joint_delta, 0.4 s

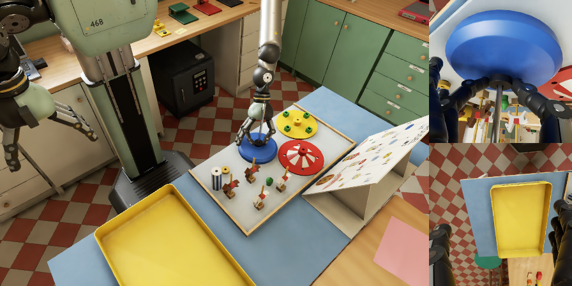R joints 145 54 -129 124 -80 29 62, 425 -297 397, 0 0 -100, 0 100 0, 126, tips 0 -75 145, 23 74 147, 0 74 147, -23 74 147. L joints 75 69 -120 108 -15 -11 -11, 488 281 49, 40 -37 -84, 61 79 -6, 25, tips 0 22 145, 23 -78 145, 0 -21 146, -23 -78 145. Torso joints 796. Base. Camera 913 -256 811, -52 40 -76, 62 78 -2

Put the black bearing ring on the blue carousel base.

Rt500500500i500500500m500500500r500500500 L500500500500500500500502t500501500i500500500m500499500r500500500 B500500500
